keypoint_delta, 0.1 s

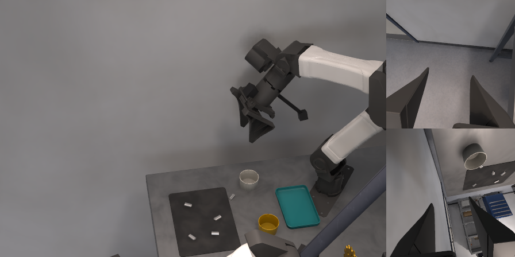R 142 1138 1204, -60 77 -22, 27 -6 -96, 63. L -188 1146 707, -45 69 56, 89 39 24, 75. Camera 2112, 0 68 73, 100 0 0

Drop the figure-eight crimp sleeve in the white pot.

R495503471507501511489503523
